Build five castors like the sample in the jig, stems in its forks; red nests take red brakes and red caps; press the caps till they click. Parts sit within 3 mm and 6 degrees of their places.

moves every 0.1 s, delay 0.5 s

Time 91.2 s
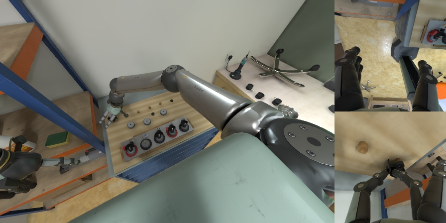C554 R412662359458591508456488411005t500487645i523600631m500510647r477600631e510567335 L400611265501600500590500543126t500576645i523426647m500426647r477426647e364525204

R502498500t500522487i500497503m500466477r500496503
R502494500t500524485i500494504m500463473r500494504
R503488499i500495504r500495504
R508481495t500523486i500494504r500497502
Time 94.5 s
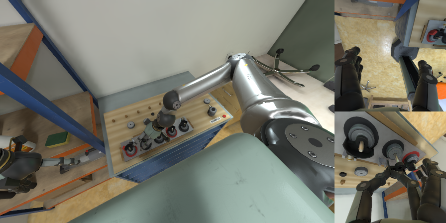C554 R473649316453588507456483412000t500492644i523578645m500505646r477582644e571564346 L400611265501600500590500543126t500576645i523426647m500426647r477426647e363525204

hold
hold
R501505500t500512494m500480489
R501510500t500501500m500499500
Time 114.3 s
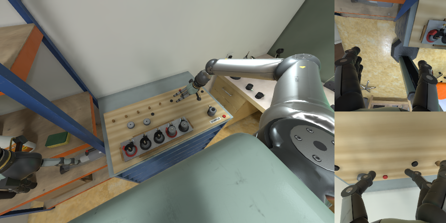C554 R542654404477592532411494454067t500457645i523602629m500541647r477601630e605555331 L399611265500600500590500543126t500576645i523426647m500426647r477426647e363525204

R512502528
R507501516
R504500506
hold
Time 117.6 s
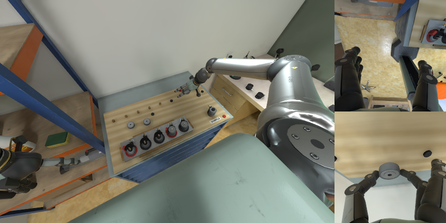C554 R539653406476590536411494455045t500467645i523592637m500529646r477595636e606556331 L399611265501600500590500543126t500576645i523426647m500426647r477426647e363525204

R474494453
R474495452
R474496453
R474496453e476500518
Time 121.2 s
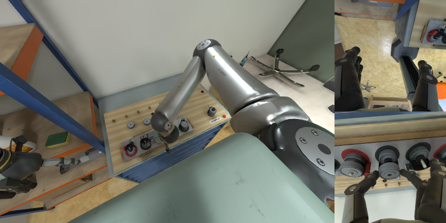C554 R490653319475589537411495455045t500467645i523589639m500529646r477594636e538551348 L400611265501600500590500543126t500576645i523426647m500426647r477426647e364525204

Rt500498500
R501495499t500494500i500501499m500505500
R500489500t500490500i500507495m500509500r500504497
R496482506500499500500t500492500i500510493m500510500r500505495
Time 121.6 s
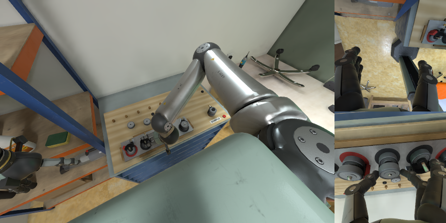C554 R490657319476589537411495455047t500466645i523589639m500530647r477594636e538555348 L400611265501600500590500543126t500576645i523426647m500426647r477426647e364525204

R492478514500497500500t500496500i500509493
R483482526499495500500i500507494r500504497e528481504
R475489537499493500500i500505496m500501500r500503498e531488503
R471497543499492500500e527498501
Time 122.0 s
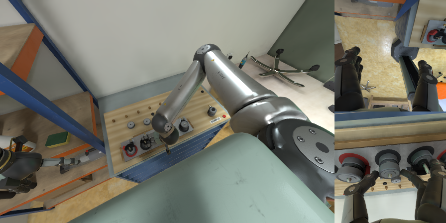C554 R490656319475589537411495455053t500463645i523589639m500533646r477594636e538553348 L400611265501600500590500543126t500576645i523426647m500426647r477426647e364525204

R471505543499492500500r500504496e516505501
R474513538500493501500r500504496e506509501
R479517531500495501500
R486516521
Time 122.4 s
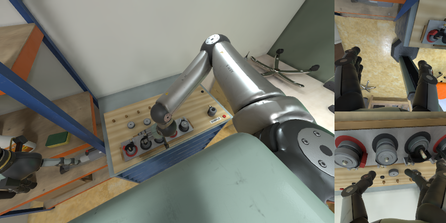C554 R483649328474590535414495450066t500457645i523600631m500541646r477597634e548546349 L400611265501600500590499543126t500576645i523426647m500426647r477426647e364525204

R493511510
R499506503
R501501500
hold
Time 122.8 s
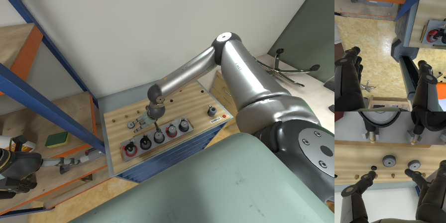C554 R470653347470590531420494440066t500457645i523602629m500541646r477601630e551549349 L400611265501600500590500543126t500576645i523426647m500426647r477426647e364525203

hold
R501510498500499500500t500502500m500498500
R500520498499499500500t500505500m500495500
R501522498
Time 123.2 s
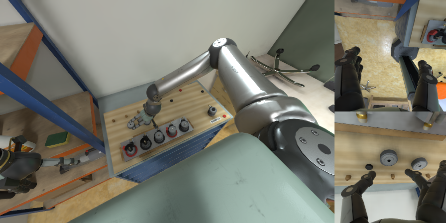C554 R468656350470590531420494440066t500457645i523602629m500541646r477602629e551551349 L400611265501600500590500543126t500576645i523426647m500426647r477426647e364525203

R501519499t500505500m500495500e496512499
R501514499t500505500m500495500e495507499
R501509499t500505500m500495500
R501504499t500505500m500495500
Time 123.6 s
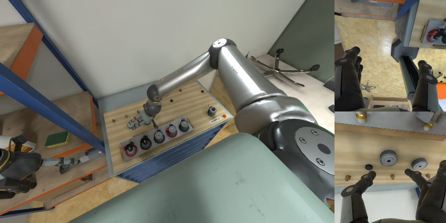C554 R468661350469590530421494439063t500459645i523602629m500540646r477602629e550554349 L400611265501600500590500543126t500576645i523426647m500426647r477426647e364525204

Rt500505500m500495500
Rt500505500m500495500
Rt500505500m500495500
Rt500502500m500498500
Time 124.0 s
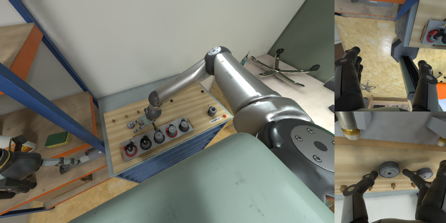C554 R468668350469590530421493439054t500463645i523602629m500535646r477602629e549558349 L400611265501600500590500543126t500576645i523426647m500426647r477426647e364525204

R500501499t500504499i500496503m500495499r500497503
R500498499i500494505r500495504
R501492498t500505499i500494505m500494499r500494505
R501483495i500494505r500494505
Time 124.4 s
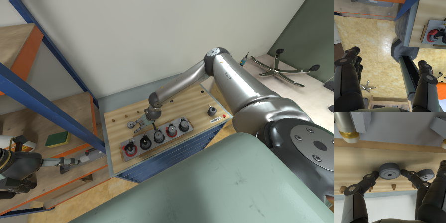C554 R468668350470590531421494439047t500465645i523602629m500530647r477602629e548558349 L400611265501600500590500543126t500576645i523426647m500426647r477426647e363525204

R502475490500501500500i500494505r500494504
R503471479500503500500i500495504r500493505
R503470468500505500500i500497502e486484500
R503474460500506500500i500501499r500497502e476486499
R502478456500506500500i500501499r500498501e468489496
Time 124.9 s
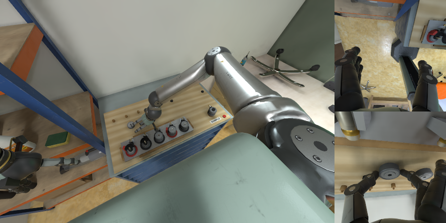C554 R468664349469590530421493439046t500466645i523596635m500529647r477597634e549556349 L400611265501600500590500543126t500576645i523426647m500426647r477426647e364525203

R503483453500506500500i500499500e459491494
R503486453500506500500e448487489
R503491456500505500500i500497502e441477481
R503495462500504499500e445474477
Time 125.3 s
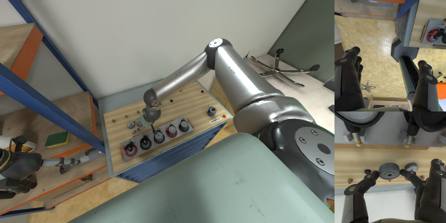C554 R468652337471590532417493444046t500466645i523591638m500529647r477590639e544550349 L400611265501600500590500543126t500576645i523426647m500426647r477426647e363525204

R503498473500503499500e460483480
R503500484e477490487
R503501493e490496494
hold
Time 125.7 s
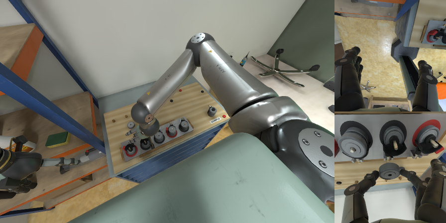C554 R469646315474590535413493452046t500466645i523590639m500529647r477589639e523543344 L400611265501600500590500543126t500576645i523426647m500426647r477426647e364525204

hold
hold
R501503499
R501508500501500501500
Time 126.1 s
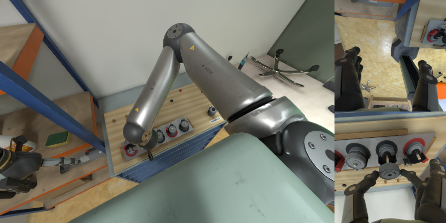C554 R470646309475590535412494454046t500466645i523589639m500529647r477589639e511537338 L400611265501600500590500543126t500576645i523426647m500426647r477426647e364525205

R501509501
R501507501
R502507500
R502506499
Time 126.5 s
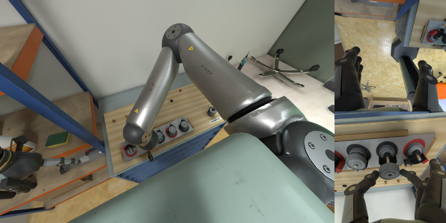C554 R470647309475590535412494454046t500466645i523589639m500529647r477589639e511538337 L400612265501600500590500543126t500576645i523426647m500426647r477426647e364525204

R501505499
R501505499
R501503499
hold
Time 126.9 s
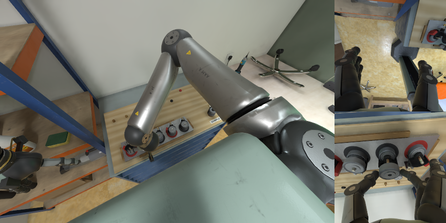C554 R470651309475590536412493454046t500466645i523589639m500529647r477589639e510542338 L400612265501600500590500543126t500576645i523426647m500426647r477426647e364525204

hold
hold
hold
R502505499t500502500m500497499
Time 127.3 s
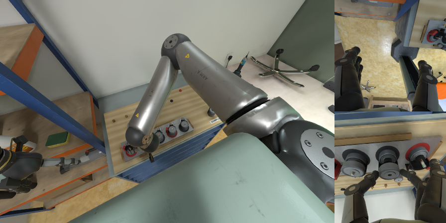C554 R470653309474590536412493454046t500466645i523589639m500529647r477589639e510544338 L400612265501600500590500543126t500576645i523426647m500426647r477426647e364525204

R502510499t500501500m500499500
R501510499t500499500m500501500
R501507500t500499500m500501500
Rt500498500m500501500
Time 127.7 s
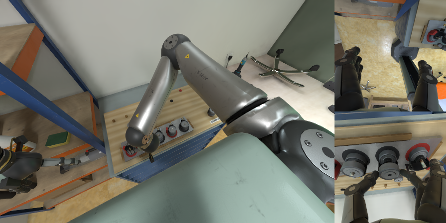C554 R470653309474590536412493454046t500466645i523589639m500529647r477589639e510544338 L400612265501600500590500543126t500576645i523426647m500426647r477426647e364525204

Rm500501500
R501495499t500495500i500501499m500505500r500501499
R501490500t500492500i500507495m500510500r500507495e499489499
R498483503i500510493r500509494e502483500
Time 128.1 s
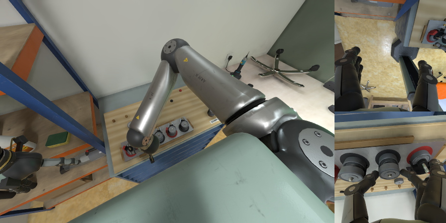C554 R470658309475590536412493454049t500465645i523589639m500531647r477589639e510547338 L400612265501600500590500543126t500576645i523426647m500426647r477426647e364525204

R494478507t500496500i500510492r500510493
R485481519498501499500i500507494
R476489530497501498500r500505496
R471498536496500497500i500503498m500501500
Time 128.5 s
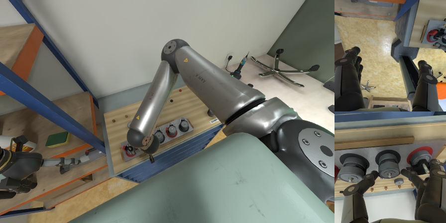C554 R470654310474590536412493454060t500459645i523592637m500537647r477592637e510545338 L400611265501600500590500543126t500576645i523426647m500426647r477426647e364525204

R469505538496500497500e508503504
R468510538497500498500r500501499e500508501
R468512537497500498500e495511499
R473512532497501499500e490512497
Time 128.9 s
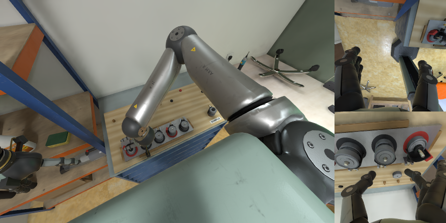C554 R463649318476591534411494455066t500457645i523601630m500541647r477600631e516539340 L400611265501600500590500543126t500576645i523426647m500426647r477426647e364525204

R478511527498501499500
R485508519
R492504511
R497501505
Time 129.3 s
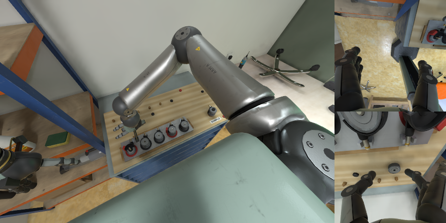C554 R449653334481594529411495455067t500457645i523602629m500541647r477602630e517542341 L400611265501600500590500543126t500576645i523426647m500426647r477426647e364525204

hold
hold
hold
hold
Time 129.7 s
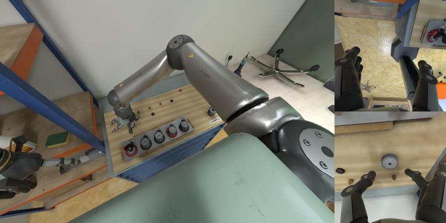C554 R441657343482595527410496456067t500457645i523602629m500541647r477602629e513545339 L400611265501600500590500543126t500576645i523426647m500426647r477426647e364525204

R501509500t500503500m500497500
R501519499500499500500t500505500m500495500
R501522499
R501519500t500505500m500495500
R502515499t500505500m500495500
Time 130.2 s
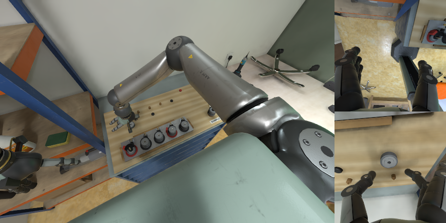C554 R441657344482594527410495456067t500457645i523602629m500541647r477602629e513546339 L400611265501600500590500543126t500576645i523426647m500426647r477426647e364525204

R502509499t500505500m500495500
R501503499t500505500m500495500
Rt500505500m500495500
Rt500505500m500495500
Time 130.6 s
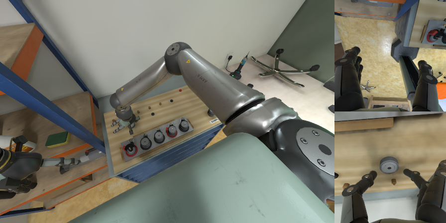C554 R441665344482595527411496455059t500461645i523602629m500537647r477602629e512552339 L400611265501600500590500543126t500576645i523426647m500426647r477426647e364525204

Rt500505500m500495500
R500501499499500501500t500502499m500497499
Rt500504499i500498502m500494498r500496503
R501497499i500496504r500494505
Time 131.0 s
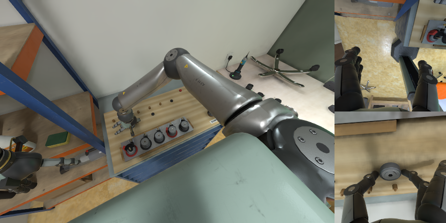C554 R441668344482594527411496455050t500464645i523602629m500532647r477602629e511554339 L400611265501600500590500543126t500576645i523426647m500426647r477426647e364525204

R501491498t500506499i500495504r500494505e501491502
R502481495i500495504r500495504
R504474488i500496503r500494504
R507470476i500495503r500494504
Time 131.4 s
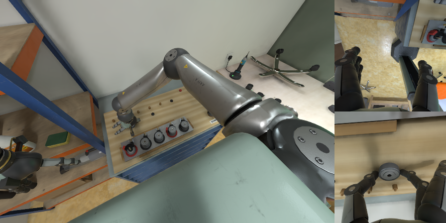C554 R441668344482595527411496455047t500464645i523602630m500529647r477601630e511554338 L400611265501600500590500543126t500576645i523426647m500426647r477426647e364525204

R509470465
R510474458t500504500i500495503r500497502e493483495
R511479453e488486492
R511484451e485490490
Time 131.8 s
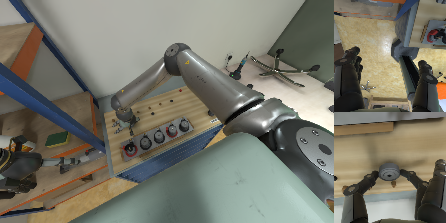C554 R442659340481595527411495455046t500465645i523596635m500529646r477593636e513548339 L400611265501600500590500543126t500576645i523426647m500426647r477426647e364525204

R511487451
R511491455
R510495461
R507499471
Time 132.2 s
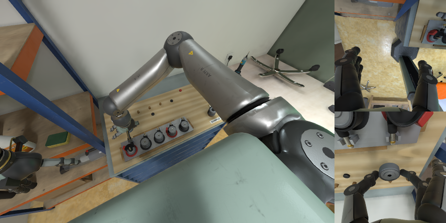C554 R445650324481594527411495455046t500465645i523591638m500529646r477590638e510541337 L400611265501600500590500543126t500576645i523426647m500426647r477426647e364525204

R505501483
R503500492
hold
hold
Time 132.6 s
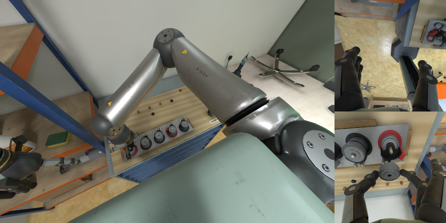C554 R449646304481594527411495455046t500465645i523590639m500529646r477590639e503539332 L400611265501600500590500543126t500576645i523426647m500426647r477426647e364525204

hold
R501504499501500500500
R501509499502500500500
R501510500502500500500
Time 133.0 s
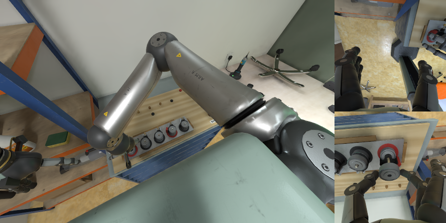C554 R450646300482595527411495455046t500465645i523590639m500529646r477590639e500540330 L400611265501600500590500543126t500576645i523426647m500426647r477426647e364525204

R501508501
R501507499501500500500
R501506499
R501506500e496502497
R502505500
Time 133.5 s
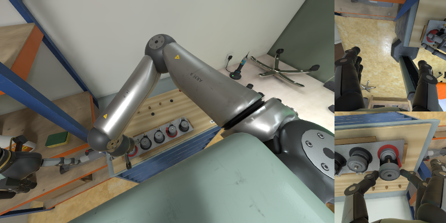C554 R450649300482594528411496455046t500465645i523590639m500529646r477590639e498542329 L400611265501600500590500543126t500576645i523426647m500426647r477426647e364525204

hold
hold
R501500499
hold
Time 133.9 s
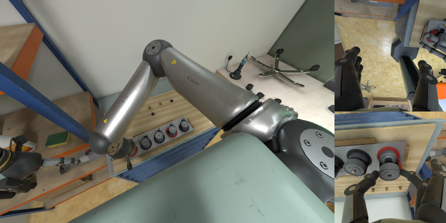C554 R450652300482594529411497455046t500465645i523590639m500529646r477590639e497544328 L400611265501600500590500543126t500576645i523426647m500426647r477426647e364525204

Ri500499501m500496500
R501504500t500501500i500499500m500499500
R501509500t500499500i500500499m500501500
R502509499i500501499
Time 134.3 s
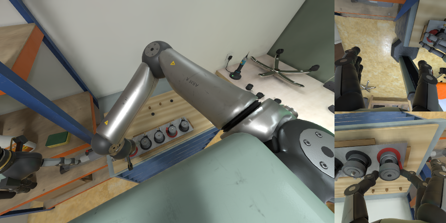C554 R450653300482594530411497455046t500465645i523590639m500529646r477590639e497545328 L400611265501600500590500543126t500576645i523426647m500426647r477426647e364525204

R502507499500500500500t500499500
Rt500498500i500501500m500501500
Rt500496500m500503500
R501495499t500493500i500504498m500508500r500504497
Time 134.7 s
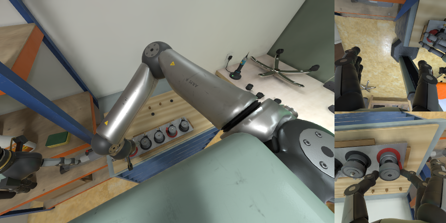C554 R449655300482594530411497455047t500465645i523589639m500530647r477590639e496546328 L400611265501600500590500543126t500576645i523426647m500426647r477426647e364525204

R501489500t500492500i500508495m500510500r500508494
R501481500t500495500i500509493r500509494
R501474499i500507494r500508494
R502474499r500506496e504480501
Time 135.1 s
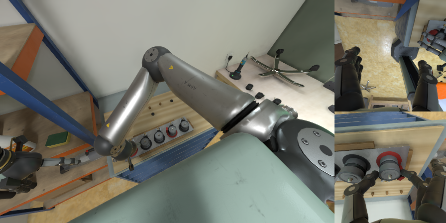C554 R450658300482594530411497455049t500464645i523590638m500531647r477590639e496548328 L400611265501600500590500543126t500576645i523426647m500426647r477426647e364525204

R502477500e502476498
R501486500r500502498e500484497
hold
hold
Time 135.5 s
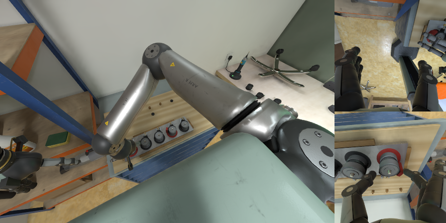C554 R450652300482594529411497455065t500457645i523598633m500540647r477598633e497543329 L400611265501600500590500543126t500576645i523426647m500426647r477426647e364525204

hold
hold
hold
R503499499
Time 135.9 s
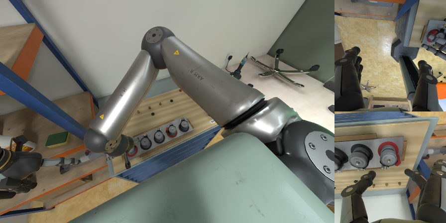C554 R449644300482594529411497455066t500457645i523598633m500541646r477602630e498536328 L400611265501600500590500543126t500576645i523426647m500426647r477426647e364525204

hold
hold
R501500500
hold
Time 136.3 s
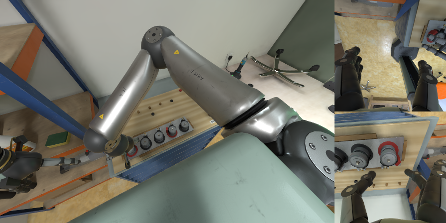C554 R449644300482594529411497455066t500457645i523598633m500541646r477602629e498536328 L400611265501600500590500543126t500576645i523426647m500426647r477426647e364525204

Rm500501500
Rt500495501m500505501
Rt500484503m500516503
Rt500475502m500525501
Rt500473499m500526499
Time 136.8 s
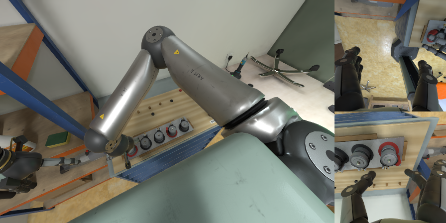C554 R450644300482594529411497455066t500457645i523598633m500541646r477602629e498536328 L400611265501600500590500543126t500576645i523426647m500426647r477426647e364525204

Rm500518497
Rm500509498
Rt500495498
hold
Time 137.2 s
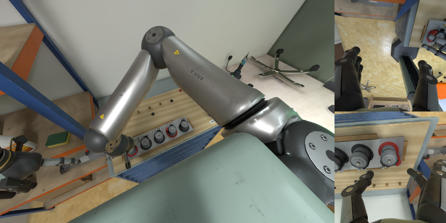C554 R450644300482594529411497455095t500444648i523598633m500556649r477602629e498536328 L400611265501600500590500543126t500576645i523426647m500426647r477426647e364525204

R502499500t500500499i500505496m500498500
R506499504t500504500m500494500
R511499509t500508500m500492500
R518500516t500510500m500490500
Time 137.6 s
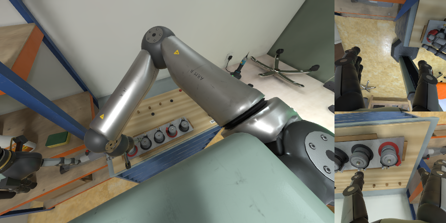C554 R450644300482594529411497455126t500426646i523598633m500573647r477602629e498536328 L400611265501600500590500543126t500576645i523426647m500426647r477426647e364525204

R526500523t500511500m500490500
R532500530499501500500t500509500m500490500e538494523
R535501534t500507500m500489500
R537501535499501500500t500506500m500489500
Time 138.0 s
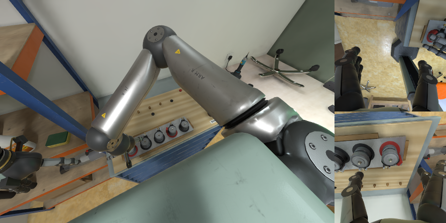C554 R452644302482594529411497455121t500429645i523601631m500568647r477602629e500536330 L400611265501600500590499543126t500576645i523426647m500426647r477426647e364525204

R537501534t500506499m500489499
R538502535500501500500t500507499m500489495e553498516
R537503535499502500500t500508500m500489491e555497512
R537502535499502500500t500508500m500489488
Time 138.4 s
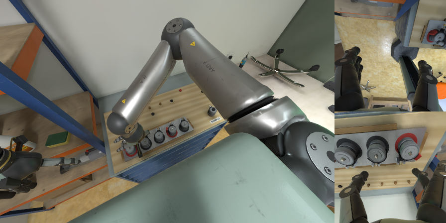C554 R465644315482594529410497456097t500441646i523601630m500555647r477602629e516534339 L400611265501600500590499543126t500576645i523426647m500426647r477426647e364525204

R537503535499502500500t500509497m500490488
R536503535t500509494m500491493e563514502
R537503535499502500500t500509491m500497497e562519498
R538503535t500509488m500497499e562519492
